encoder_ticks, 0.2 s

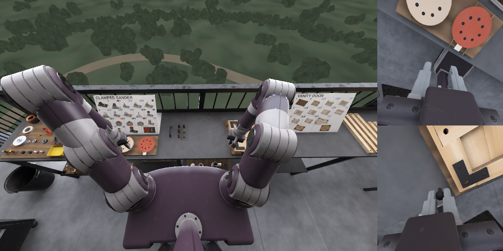R joints 21 34 36 104 7 5 -9, 357 -299 95, 1 1 -100, -32 -95 -1, 15. L joints 36 39 -9 140 0 11 -16, 298 358 191, -1 0 -100, 34 -94 0, 34. Torso joints 789. Base. Camera 12 -2 870, 53 -1 -85, -3 -100 0
2285,2439,2455,3231,2129,2109,1945,15,2453,2492,1946,3638,2049,2168,1866,34,789,0,0,2048

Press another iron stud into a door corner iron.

2383,2458,2437,3224,2067,2112,2022,0,2452,2492,1946,3637,2046,2168,1870,34,789,0,0,2048
